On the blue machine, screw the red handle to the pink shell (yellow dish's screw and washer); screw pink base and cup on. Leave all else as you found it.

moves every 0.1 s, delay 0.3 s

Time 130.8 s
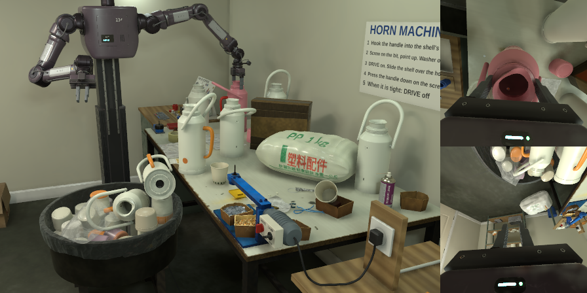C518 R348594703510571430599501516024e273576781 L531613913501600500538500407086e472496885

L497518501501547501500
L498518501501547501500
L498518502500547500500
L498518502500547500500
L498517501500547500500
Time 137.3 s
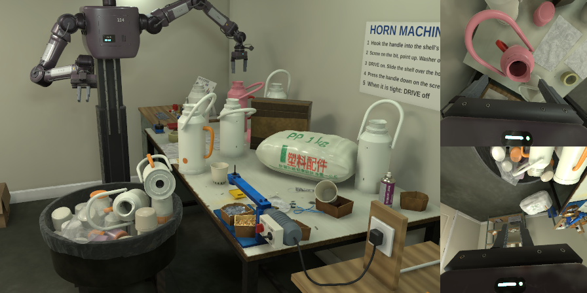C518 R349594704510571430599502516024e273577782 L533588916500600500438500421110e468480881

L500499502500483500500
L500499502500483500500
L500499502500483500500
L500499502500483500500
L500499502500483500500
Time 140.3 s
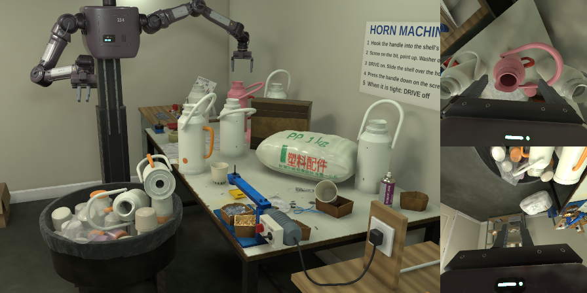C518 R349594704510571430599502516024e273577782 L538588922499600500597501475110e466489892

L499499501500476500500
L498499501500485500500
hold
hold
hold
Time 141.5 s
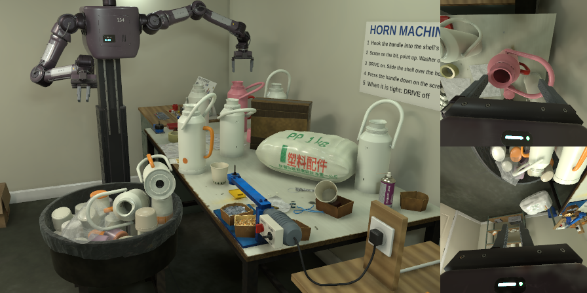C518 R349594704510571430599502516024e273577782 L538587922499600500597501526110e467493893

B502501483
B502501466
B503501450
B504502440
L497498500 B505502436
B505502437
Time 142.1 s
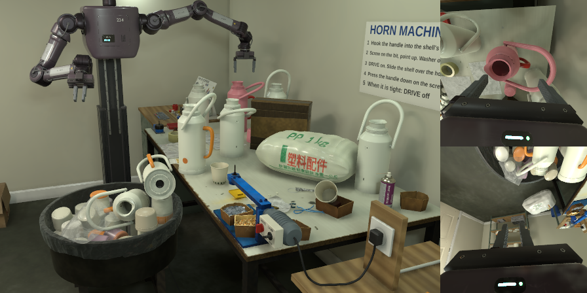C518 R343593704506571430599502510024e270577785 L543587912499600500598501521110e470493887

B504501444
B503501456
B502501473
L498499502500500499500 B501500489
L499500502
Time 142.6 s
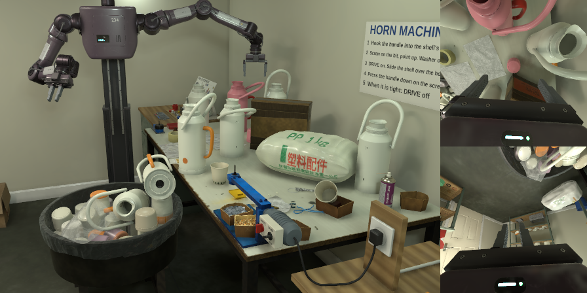C518 R312594706490571430599502487024e261577803 L554587863499600500600501498110e478493856

hold
hold
hold
hold
R498503501e499502498 L498502501e501505499
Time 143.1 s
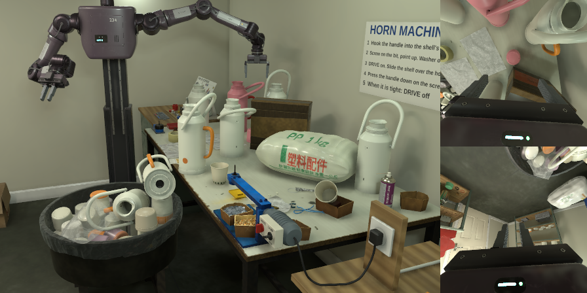C518 R305593708486571431598502483024e259577807 L555587853500600500600500493110e478493849

R498508501e499507498 L498507502e501510499
R499513501e499513498 L499512502e501515498
R499517501e500518498 L499517501e501519498
R498522501e502521500 L498521500e501523499
R498526500e504524504 L498525500e501526499
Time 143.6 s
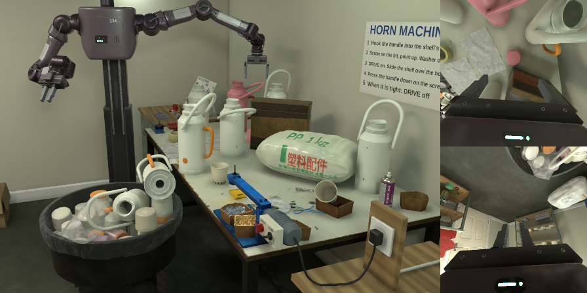C518 R305595708486571431598502482024e259578807 L555589853500600500600500493110e478495849

R499525500e503523503 L499524501e501525499
R499522502e501521499 L499520502e501523499
R498519501e499520498 L499518501e501522499
R498519501e499520498 L498519501e501522499
R498519501e499519497 L498518501e500521499
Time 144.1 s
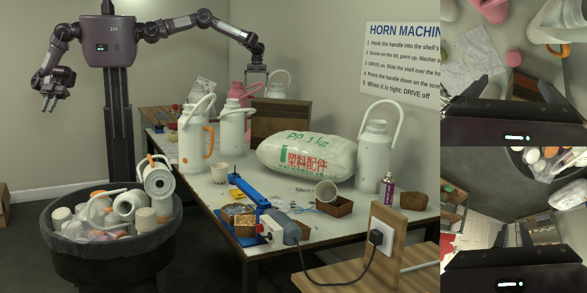C518 R306608708486571431598502482024e260590809 L555602853500600500600500493110e479506849

R499520501e500519498 L499519501e501521499
R499519500e499519498 L499518501e501521498
R499519501e498519497 L498518501e500521499
R498519501e499520497 L498518500e500521499
R498520501e500520498 L498519500e501522499
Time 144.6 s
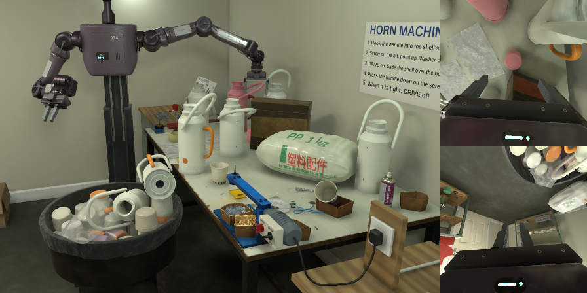C518 R305619708486571431598502483024e260601809 L555613853500600500600500493110e479517849

R499520500e500520499 L499519501e501522499
R499520500e500520499 L499520501e501522498
R498520501e499520498 L499519501e501522498
R498520501e499520497 L499518501e501522499
R499520501e499520498 L499519501e501522499
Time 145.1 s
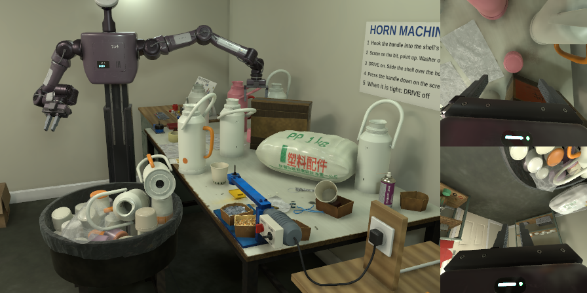C518 R305630708487571431598502483024e260612808 L555624853500600500600500493110e478528849

R499520501e499519498 L498519501e501521499
R499519501e499519498 L498519501e501521499
R499517500e498518496 L499516501e500520499
R499513500e495516491 L499512501e500518499
R498507501e496510493 L498506501e500512499
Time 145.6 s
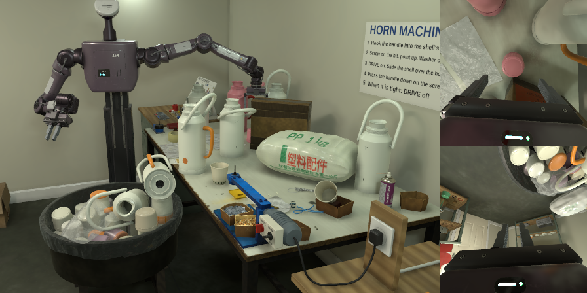C518 R305641708486571431598502483024e260624808 L555635853500600500600500493110e479540849

R498502501e498503497 L498502501e500505499
L499500501
hold
hold
hold
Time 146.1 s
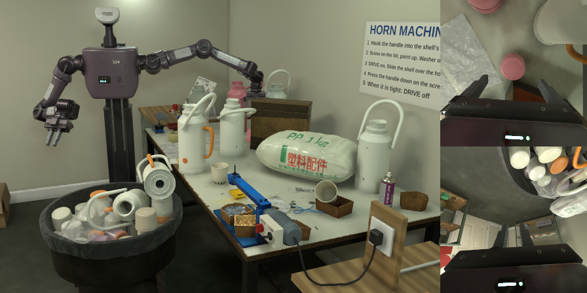C518 R305647708486571431598502483024e259630806 L555641853500600500600500493110e478546849

L498504500
L498511500500500500497
L498521499
L499530498500500499496
L498536497
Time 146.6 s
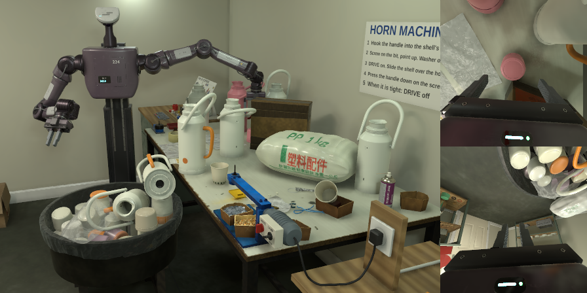C518 R305647708486571431598502483024e259630806 L555642853500600500600500493110e478547849

R499500500 L498536497
L498530498
L498523499
L499519500
L499518501500500500497
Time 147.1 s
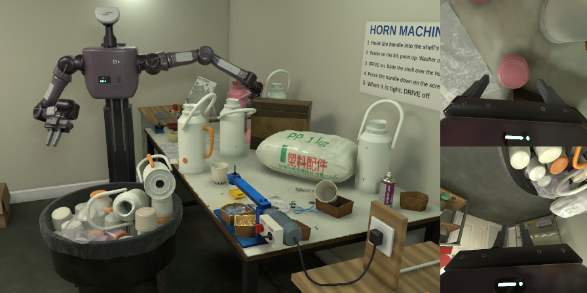C518 R305647708486571431598502483024e259630806 L555658851500600501600500493106e480556848

L499515501500500500497
L499511500
L499505501
hold
hold
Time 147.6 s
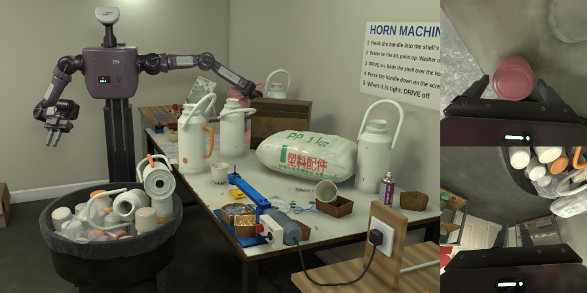C518 R305647708486571431598502483024e259630807 L555670851500600501600500493106e482564846

L498499500499500500496
L499499500
L499499501500500500496
hold
L499499500500500499496
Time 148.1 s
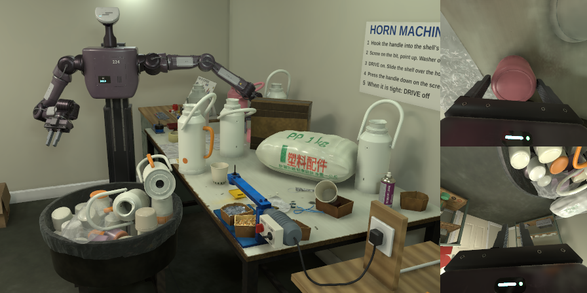C518 R305647708486571431598502483024e259630807 L555671851500600500600500493099e482565845

hold
L499498501500500500496
hold
L498499500500500500496
hold
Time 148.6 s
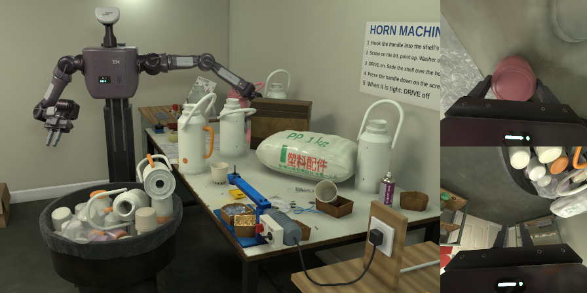C518 R305647708486571431598502483024e259630807 L555671851501600500600499493092e482565846

L499499501500500500506
hold
hold
L499498500
R499497501 L499496500
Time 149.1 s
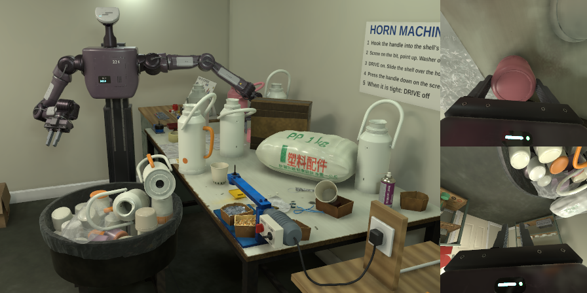C518 R305647708486571431598502483024e259630807 L555671851500600500600500493091e482565845

R499492501e500492499 L499492501e500494500
R498487500e501487501 L498486501e500488499
R499484501e501483501 L499482500e500484499
R499480501e499480497 L499478501e500482499
R499475501e496476493 L499474500e500479501
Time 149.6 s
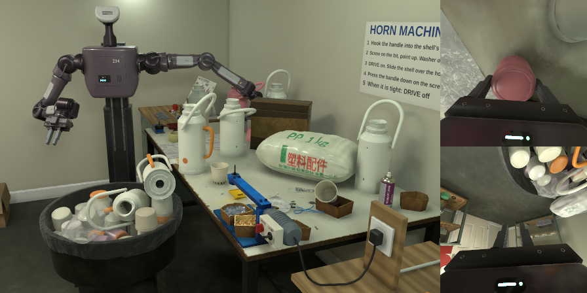C518 R305645708487571431598502483024e258629806 L555669851500600500600500493091e482564846

R498474501e496476493 L498473501e500478501
R498477500e498478496 L498476501e500480500
R499480500e500479498 L499479501e500482499
R499480501e500479498 L499480500e500482499
R499479501e500479498 L499478500e500481499
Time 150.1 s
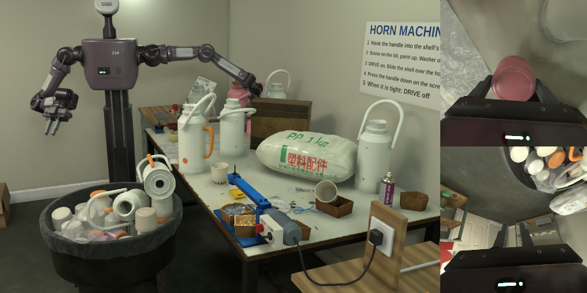C518 R305632708486571431598502483024e257617805 L555656851500600501600500493091e481552846

R499480501e500480499 L499479501e500481499
R499481501e501481500 L499480501e500483499
R499480501e500480499 L498479501e500482499
R498479500e499478497 L499477500e500481500
R498480500e500479498 L499479501e500482499
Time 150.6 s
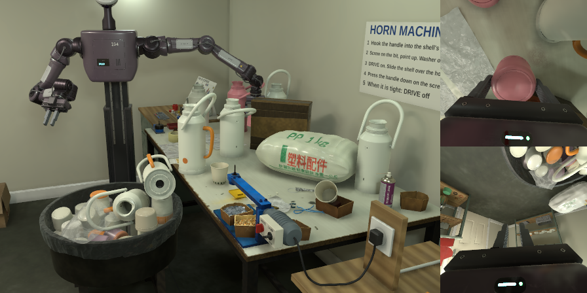C518 R305621708486571431598502483024e257606805 L555646851500600501600500493091e481541846

R499480501e500480499 L499479501e500482499
R499481501e501480500 L498480501e500482499
R499479501e500479498 L498478501e500481499
R498479501e500479498 L498478500e500481499
R498480501e500479499 L499479501e500482499
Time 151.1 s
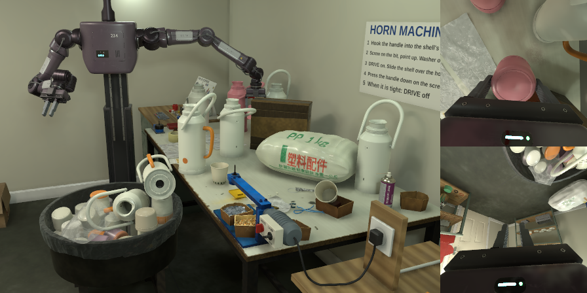C518 R306610708487571431598502483024e257595805 L555634851500600500600500493091e481530846

R499479501e499479498 L499478501e500481499
R499479500e500479498 L499478501e500481499
R498479500e500479498 L498478501e500481499
R498480501e500480499 L498480500e500482499
R499483501e502481501 L499482501e500484498
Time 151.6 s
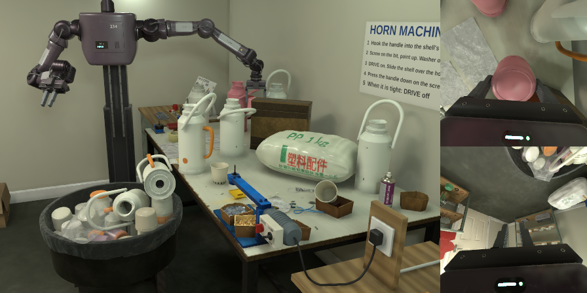C518 R306599708487571431598502483024e257584805 L555623851500600501600500493091e481518846

R499487501e505484505 L499486501e501487497
R499492501e504490503 L499491500
R498497501
hold
hold
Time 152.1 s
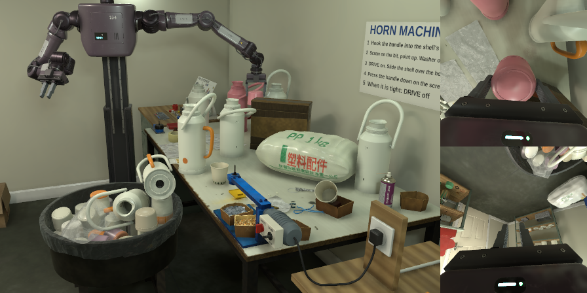C518 R306590708487571431598502483024e259573806 L555614851500600500600500493091e482508846

hold
hold
L498492502
L497485502
L495473501
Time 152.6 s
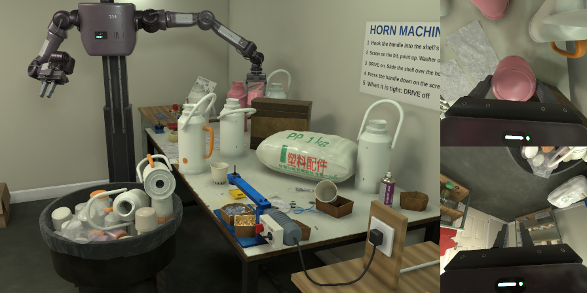C518 R305590708486571431598502482024e259573807 L555614851500600501600500493091e482507845

L494463501
L493454501499500500500
L491452501
L486456501
L481464501
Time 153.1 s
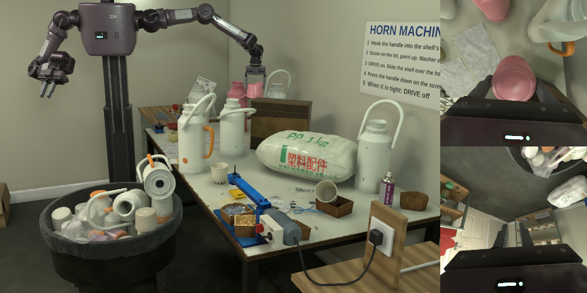C518 R306590708486571431598502482024e259573807 L553601851500600500600500493091e480499849

L483475501
L488485501500498500500
L494493500500490500500
L498498501500479501500
L499500501500465500500
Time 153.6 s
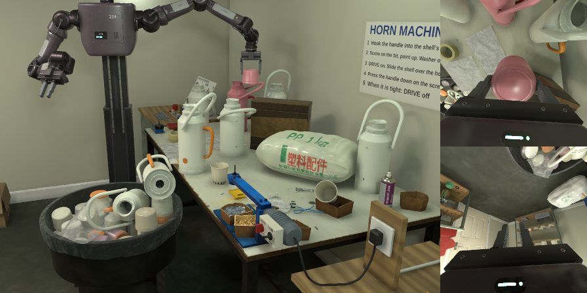C518 R305590708486571431598502482024e259573807 L546582851501600500600499494091e474481856

L499499501500455500500
L498498502500452500500
L498498501500451500500
L498499501500451500500
L499499501500451500500
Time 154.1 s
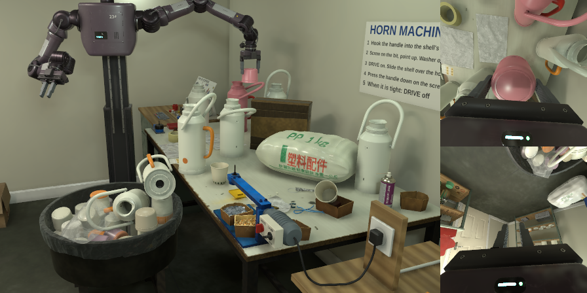C518 R306590708486571431598502482024e259573807 L546581851500600500586500550091e473483859

L499499501500451500500
L498499501500452500500
L498499501500461500500
L498499501500472500500
L498499501500485500500
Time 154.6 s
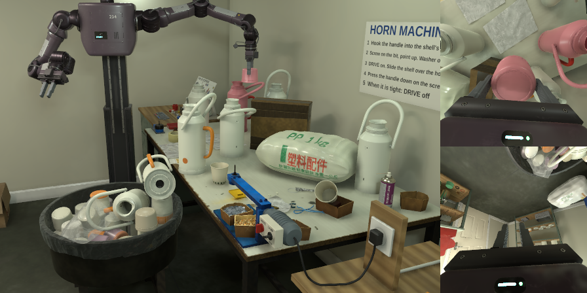C518 R306590708486571431598502483024e259573807 L546581851500600500511500599091e474490863

hold
hold
L499499501500500499500 B500500501
B500499510
B500498526
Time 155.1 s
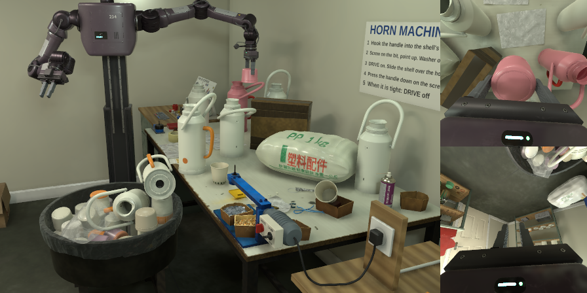C518 R305590708486571431598502483024e259573807 L545581851500600500476500597091e474493864

B500497543
B501496556
B501495563
B501495564
B500495558
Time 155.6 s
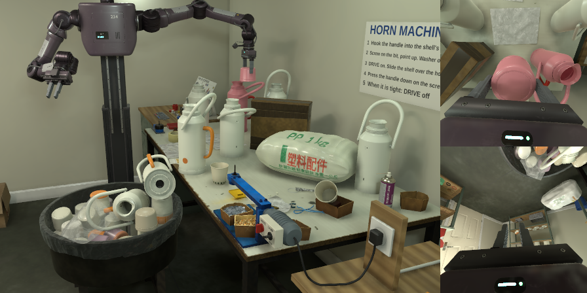C518 R317590704493571430600502492024e261573800 L543581869500600501467499594091e471492873

B500496548
B500497533
B501499516
hold
hold
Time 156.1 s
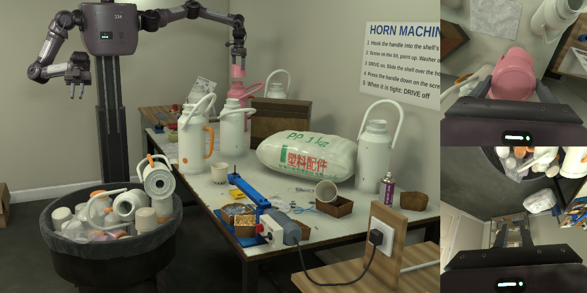C518 R345589700508571430599502513024e270573781 L530581909500600500447500585091e459492899

hold
hold
L497498502
hold
hold
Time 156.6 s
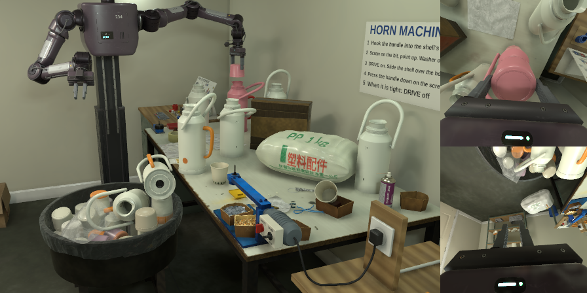C518 R347590699509571430599502515024e272573778 L530582911500600501446500584091e457492901

hold
L500504501
L500509502
L502514502
L502518502499500501500
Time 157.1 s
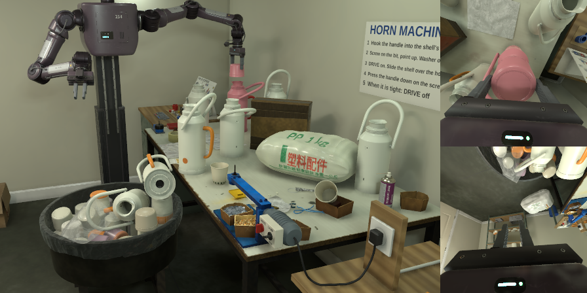C518 R347590699509571430599502515024e272573778 L529581912500600501446500584091e457492901

L501518501
L500515501
L499513501
L498513500
L498511500
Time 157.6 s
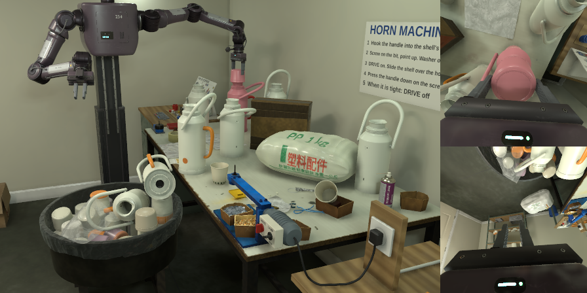C518 R347589699509571430599502515024e272573778 L531591912499600500446500584091e461497899

L498508500
L498504501
hold
hold
hold
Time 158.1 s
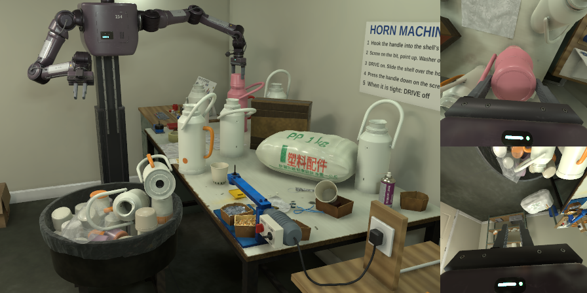C518 R347589699509571430599502515024e272573779 L531597912499600500446500584091e462500898

L498500500
L498501500
L499501500
L499501501
L499501501
hold
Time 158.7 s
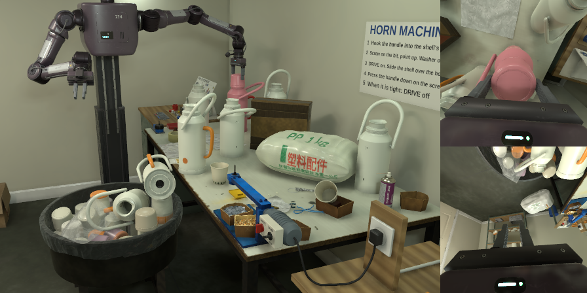C518 R347590699509571430599502515024e272573778 L531598912499600500446500584091e462500898

L498500500
L498500500
L498500500500503499500
L498500500500509500500
L498501501500515500500
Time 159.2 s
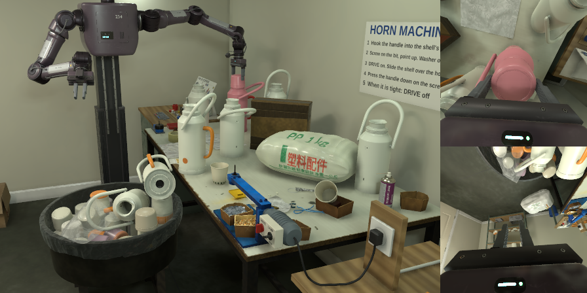C518 R347589699509571430599502515024e272573778 L531599912499600500446500584091e462500897

L499501500500519500500
L499501500500524500500
L499501500500529500500
L498501500500534500500
L498501500499541499500
